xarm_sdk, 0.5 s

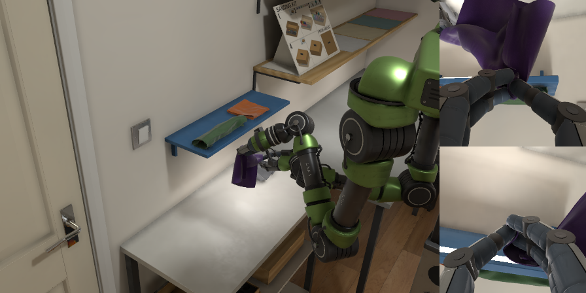R 579 -102 238, 94 7 -33, -17 94 -28, 0, tips 0 -5 146, 12 2 148, -12 5 148. L 541 62 364, 71 -21 -67, 29 96 1, 0, tips 0 6 143, 12 -7 145, -12 -8 145. Camera -189 1071 1093, 55 -67 -50, -76 -64 1
right.set_servo_cartesian([579.2, -101.8, 237.6, -139.2, 64.2, -131.7])
right.set_gripper_position(0)
right.move_thumb(0.0, -5.4, 146.1)
right.move_index(11.5, 2.2, 147.5)
right.move_middle(-11.5, 5.1, 147.9)
left.set_servo_cartesian([541.1, 61.6, 364.0, 179.4, 47.9, 162.5])
left.set_gripper_position(0)
left.move_thumb(0.0, 5.7, 142.8)
left.move_index(11.5, -7.3, 144.9)
left.move_middle(-11.5, -8.4, 144.8)

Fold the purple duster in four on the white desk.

right.set_servo_cartesian([567.8, -111.8, 290.1, -139.1, 44.6, -123.4])
right.move_thumb(0.0, 7.6, 140.0)
right.move_index(11.5, -8.5, 142.5)
right.move_middle(-11.5, -6.1, 143.1)
left.set_servo_cartesian([538.4, 76.5, 349.2, 177.5, 46.9, 155.9])
left.set_gripper_position(3)
left.move_thumb(0.0, 0.8, 140.6)
left.move_index(11.5, -3.9, 142.8)
left.move_middle(-11.5, -3.9, 143.1)
